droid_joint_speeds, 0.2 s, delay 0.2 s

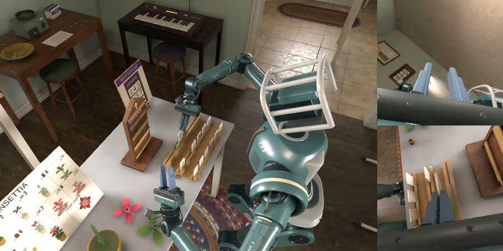R joints 100 51 -96 106 -66 59 -30, 469 -108 942, 10 57 -82, 98 -18 0, 3. L joints 57 71 -79 111 -125 -71 77, 431 222 1086, 24 -58 78, -82 30 48, 30. Torso joints 297. Base. Camera 212 730 1893, 18 -66 -73, -97 -26 0

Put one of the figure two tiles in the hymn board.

[-0.04, -0.38, 0.17, -1.13, 0.24, 0.51, -0.67, 1.00, 0.00, 0.00, 0.00, 0.00, 0.00, 0.00, 0.00, 0.73, 0.000, 0.000, 0.000, 0.00]
